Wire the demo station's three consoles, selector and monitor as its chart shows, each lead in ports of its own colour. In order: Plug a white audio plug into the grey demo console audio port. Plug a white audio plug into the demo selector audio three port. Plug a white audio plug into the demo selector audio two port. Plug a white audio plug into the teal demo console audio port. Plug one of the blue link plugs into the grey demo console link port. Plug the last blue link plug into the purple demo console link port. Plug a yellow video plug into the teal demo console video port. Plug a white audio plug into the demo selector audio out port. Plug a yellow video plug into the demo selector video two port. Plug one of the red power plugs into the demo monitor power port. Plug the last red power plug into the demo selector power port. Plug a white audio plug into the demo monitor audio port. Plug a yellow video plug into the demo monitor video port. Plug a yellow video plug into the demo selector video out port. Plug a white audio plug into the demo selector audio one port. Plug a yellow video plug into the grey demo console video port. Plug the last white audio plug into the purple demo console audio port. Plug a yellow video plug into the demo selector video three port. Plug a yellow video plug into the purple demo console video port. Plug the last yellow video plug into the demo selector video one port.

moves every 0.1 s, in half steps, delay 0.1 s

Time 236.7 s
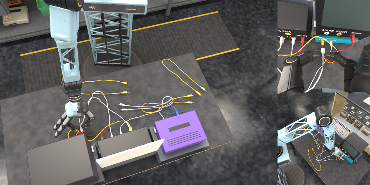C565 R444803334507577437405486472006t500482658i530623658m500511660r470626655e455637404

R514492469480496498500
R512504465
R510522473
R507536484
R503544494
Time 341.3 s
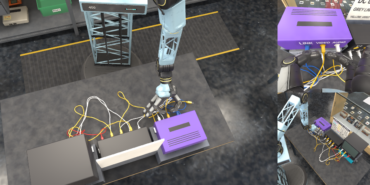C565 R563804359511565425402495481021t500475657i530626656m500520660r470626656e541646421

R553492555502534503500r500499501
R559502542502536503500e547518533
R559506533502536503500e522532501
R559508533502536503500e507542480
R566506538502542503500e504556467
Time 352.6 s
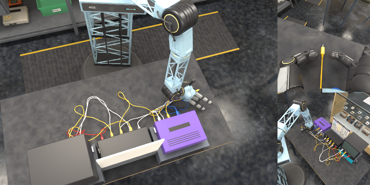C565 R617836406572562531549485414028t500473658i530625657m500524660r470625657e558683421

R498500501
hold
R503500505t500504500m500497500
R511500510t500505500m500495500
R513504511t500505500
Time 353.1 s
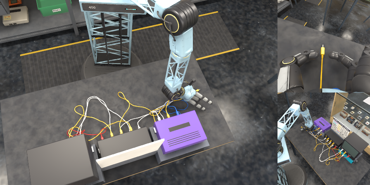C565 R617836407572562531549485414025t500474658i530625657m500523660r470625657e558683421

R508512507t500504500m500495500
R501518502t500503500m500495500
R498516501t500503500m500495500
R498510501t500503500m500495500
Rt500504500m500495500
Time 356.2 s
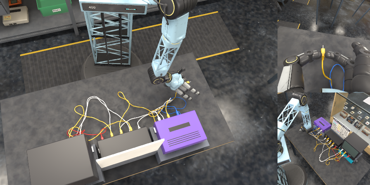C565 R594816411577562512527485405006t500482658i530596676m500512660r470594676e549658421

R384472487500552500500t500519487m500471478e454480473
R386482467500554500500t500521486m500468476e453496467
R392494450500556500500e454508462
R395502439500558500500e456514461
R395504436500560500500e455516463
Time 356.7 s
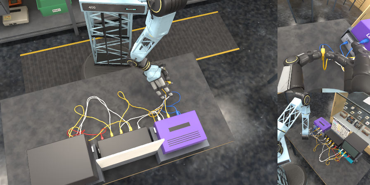C565 R563808405573563474479484403006t500483658i530595676m500512660r470594676e537652415

R397504435500560500500e459512469
R398502432498560501500e462508474
R398502432498558501500e463504476
R398502432498556501500e462502478
R407506427498554501500e463500480
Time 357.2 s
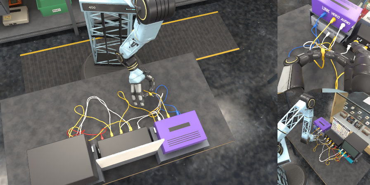C565 R534808386550563440433484428006t500483658i530595677m500512660r470594676e526654408

R418510416501552502500e467498487
R447518406501546502500e484500493
R489526402498538501500e509510499
R519530410498530501500
R529528427501522502500
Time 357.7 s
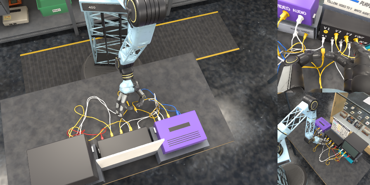C565 R516812363520563425409484462006t500483658i530595677m500512660r470594676e521654405

R523522445501516502500
R515518459
R511512475500504500500t500522486m500467475
R506504487
hold
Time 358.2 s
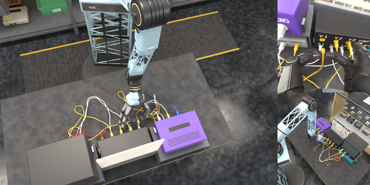C565 R521817349510564424405484474006t500483658i530595677m500512660r470594676e524658405

hold
hold
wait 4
Rt500523485i500514492m500466474r500514493
Ri500520488r500520488
Ri500520488r500520488
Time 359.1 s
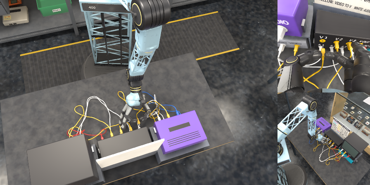C565 R521817349510564424405484474006t500483658i530597675m500512660r470597675e524658405

Rt500522485i500519486r500519486
R499502503i500514489r500513490
Rr500510492
hold
hold
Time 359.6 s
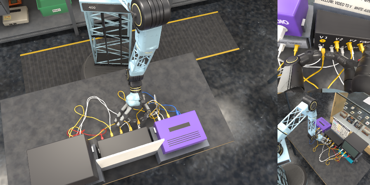C565 R521817349510564424405484474006t500483658i530625656m500512660r470623658e524658405

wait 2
R502500496498500501500
R506502490497500499500
R506502487
R503502489
R500500493
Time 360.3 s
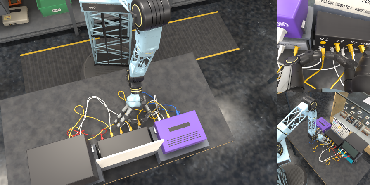C565 R522818347510563423405484474006t500483658i530626656m500512660r470626656e524659405

R501502495e503508498
R503504494
R503504494
R502502492
R502502492
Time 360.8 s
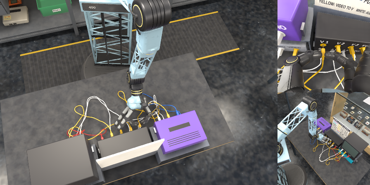C565 R523818344510563423405484474006t500483658i530626656m500512660r470626656e525659405

R505502488
R503502489
R502502492
R501502495
hold
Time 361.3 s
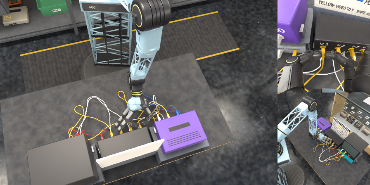C565 R524818343510563423405484474006t500483658i530626656m500512660r470626656e525659405

hold
R502502496500502500500t500512493m500480489
Rt500501500m500499500
Rt500499500m500500501
R499504498498498501500t500499500m500501500
R495506507496498500500t500499500
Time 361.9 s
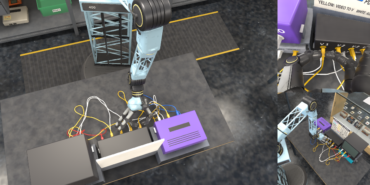C565 R524818342510563423405484475008t500482658i530626656m500513661r470626656e525659405

R492508521495500499500t500499500m500501499
R489508532494500497500t500497499m500503499
R489506532492500498500t500496499
R492504518t500497500
Rt500501500i500499501r500499501
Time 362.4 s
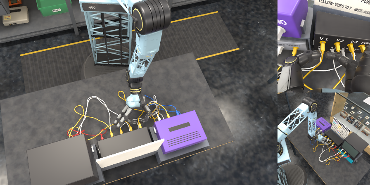C565 R522819347511559420405484475013t500479658i530626656m500516660r470626656e526663404

hold
hold
R501500502499500498500t500502500i500499501m500498500
Rt500505500m500495500
Rt500505500
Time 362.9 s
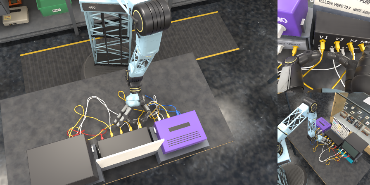C565 R522819348511558419404484475013t500480658i530625656m500517660r470625656e526664403

R500500500501500502500t500505500m500495500
R503500494504500502500t500504500m500495500
R505498485505500501500t500504500m500495500
R506498483505500501500t500504500m500495500
R506498478t500502499i500499501m500495497r500498502
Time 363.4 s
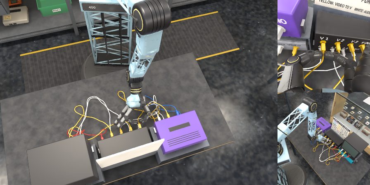C565 R522819346510560421405483475001t500486657i530625657m500510660r470625656e525663404

R506500475t500503498i500496503m500493496r500495504e499504498
R506500478i500494505m500492495r500494506e499506498
Rt500504499i500494505m500491496r500493506e498506497
R503500485i500492506r500492506
R500498493t500505499i500492506m500490496r500492506
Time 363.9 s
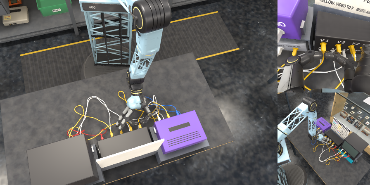C565 R523819345510561422405483474001t500486656i530619661m500510659r470619662e525662404

R498498501i500492505m500489495
R498498504t500506498i500492505r500493505
R497498506t500507497i500493505m500489493r500493504
Rt500508496i500492505m500488493r500493504
Ri500493504m500487493r500494504
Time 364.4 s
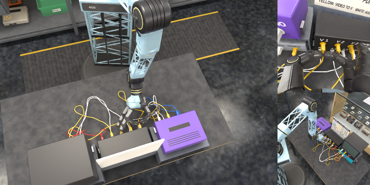C565 R522819345510561421405483475000t500485658i530608670m500509660r470611668e525661404

Rt500509495i500496502m500487492r500492505
Rt500510495i500496502m500486492r500492505
Ri500495502m500486491r500494504
Rr500494503
Ri500495502r500495503
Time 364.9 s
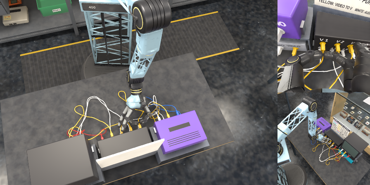C565 R522819346510561421405483475000t500485658i530600674m500508660r470606671e525661404

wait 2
Rt500510494
R499500503501500497500t500506496i500504498m500491493r500499500
Rt500493500i500515492m500507499r500509494
R499498505t500480501i500526484m500523501r500514490
R497490515498500501500t500477502i500520487m500528502r500515489
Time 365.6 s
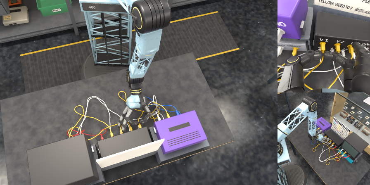C565 R522819346511561422405484474000t500485658i530600674m500508659r470607670e525661404

R495478526497500499500t500481501i500515489m500522502r500513489
R486468540495498496500t500490500i500508493m500510500r500508493
R471464549492498493500m500503500e481490495
R442466555486496487500e465510479
R419468559481494483500e446536462
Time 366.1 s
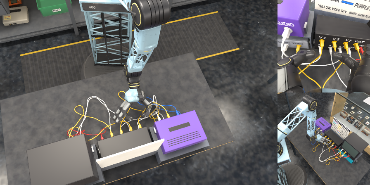C565 R519812353512558420405485474049t500463659i530623658m500535661r470624657e523657405

R405470563476492479500e431562450
R400472563475494477500e425580447
R405472563476494479500e422586450
R409474558477496481500e425584456
R421478551483496487500e440568468
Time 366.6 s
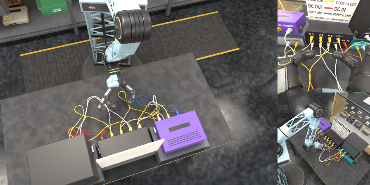C565 R496803369525540412404496471050t500462659i530625657m500535661r470625657e507670394

R439484538489498493500e456546480
R467492524
R487500510496500498500
hold
hold
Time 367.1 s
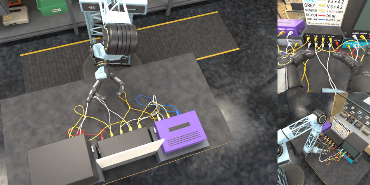C565 R483799378529531409405500470050t500462659i530625657m500535661r470625657e497680389

hold
hold
hold
hold
hold
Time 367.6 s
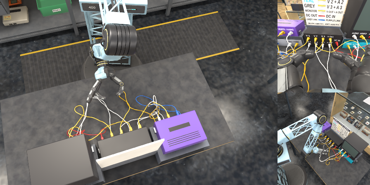C565 R483799377529531409405500470050t500462659i530625657m500535661r470625657e497681389

hold
hold
hold
